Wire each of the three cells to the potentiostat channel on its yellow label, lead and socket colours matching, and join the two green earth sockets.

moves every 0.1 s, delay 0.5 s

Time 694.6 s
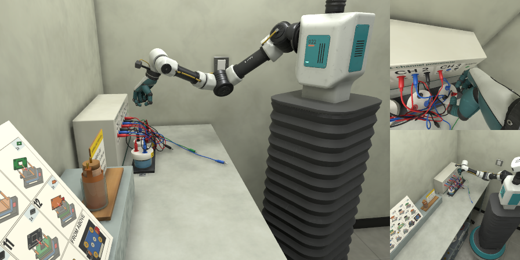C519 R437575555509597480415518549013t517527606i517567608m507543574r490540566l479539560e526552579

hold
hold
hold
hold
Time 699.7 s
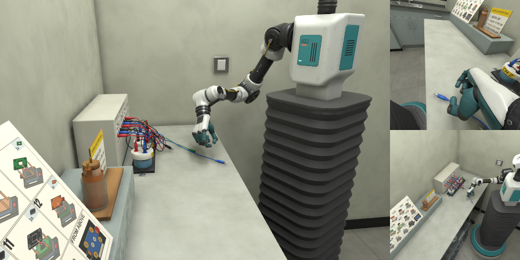C519 R512610520542588477450501413013t517527606i517567608m507543574r490540566l479539560e562569606

hold
hold
R499499498
hold
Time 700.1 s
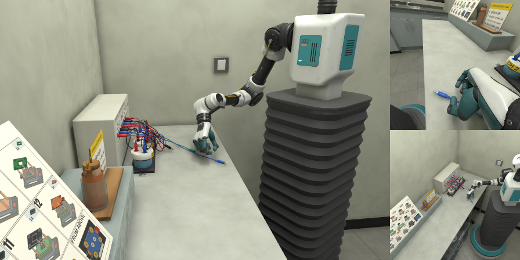C519 R512616519541588475449500414013t517527606i517567608m507543574r490540566l479539560e565571604

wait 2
R508505496500501499500
R515511492
R517513491501502500500
R515512492501502500500
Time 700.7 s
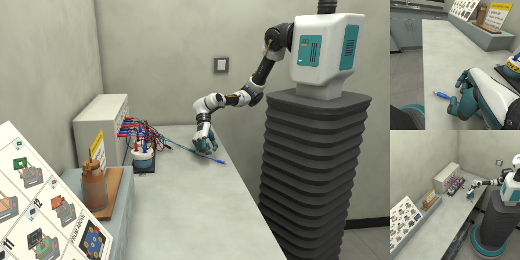C519 R512616519541588475449500414013t517527606i517567608m507543574r490540566l479539560e565571603

R512513494
R508515495
R504512497
R501508498
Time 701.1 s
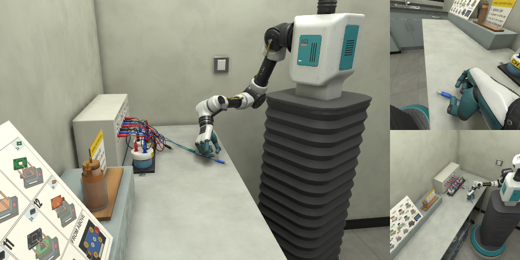C519 R516620517542587475448500415013t517527606i517567608m507543574r490540566l479539560e571575599

hold
hold
Rt500505500i500496500
hold
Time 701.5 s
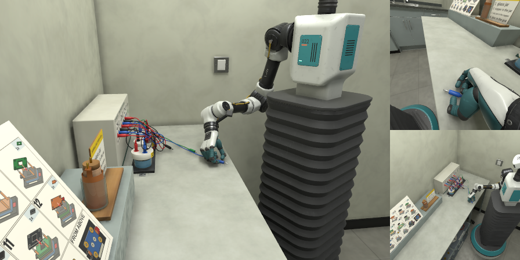C519 R520625515542587475447501415013t517527606i517567608m507543574r490540566l479539560e576577596

Ri500496500
Ri500496501
Ri500496501
R501501500500500500500t499502501i500496501
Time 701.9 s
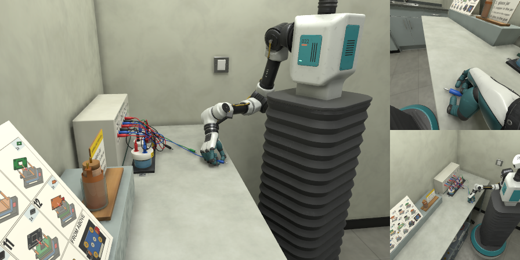C519 R520626515542587474447501415011t518528606i518566607m507543574r490540566l479539560e576578594

Rt499503500i500496500
Ri501495500
Rt499500500i500500501
Rt501508496i502492496m500500499r500500499l500501499
